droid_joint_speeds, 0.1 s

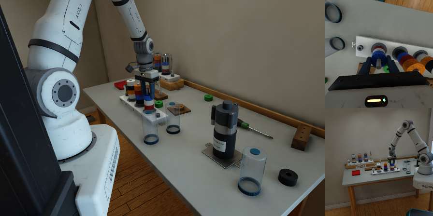R joints 28 32 116 0 32 17, 474 -223 110, 0 0 -100, 71 70 0, 44. Torso joints 537. Base. Camera -412 -259 465, 90 -3 -44, -6 -100 -6

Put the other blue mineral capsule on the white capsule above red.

[0.00, 0.00, 0.00, 0.00, 0.00, 0.00, 0.46, 0.000, 0.000, 0.000, 0.00]
